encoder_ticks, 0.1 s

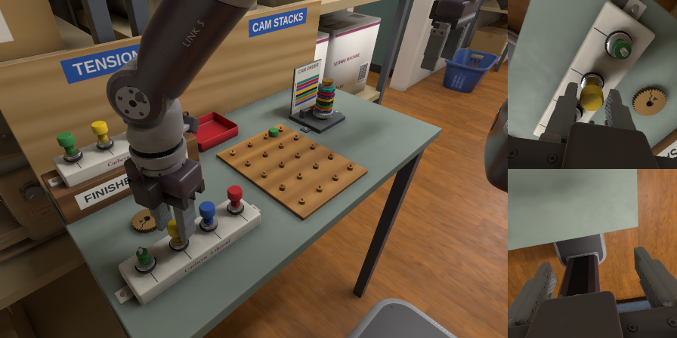R joints -6 8 17 129 0 26 6, 331 -159 212, 0 0 -100, 0 -100 0, 94. L joints 42 41 39 59 -1 41 69, 412 502 82, -1 0 -100, 94 35 -1, 35. Torso joints 832. Base. Camera 87 637 454, 58 -53 -62, -67 -74 1
1978,2136,2245,3510,2048,2349,2118,94,2521,2514,2495,2717,2042,2515,2838,35,832,0,0,2048

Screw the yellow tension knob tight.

1978,2136,2244,3510,2048,2349,2118,94,2520,2516,2494,2716,2042,2517,2834,20,832,0,0,2048
